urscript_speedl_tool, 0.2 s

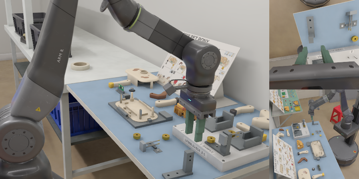R 181 421 772, 0 100 0, -38 0 92, 37. Base. Camera 545, 1 36 93, 100 -3 0

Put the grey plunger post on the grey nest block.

speedl(in_tool([0.053, -0.036, 0.084, -0.01, -0.02, 0.04]), a=5)
rq_move(168)
set_base([0.000, 0.000, 0.00])
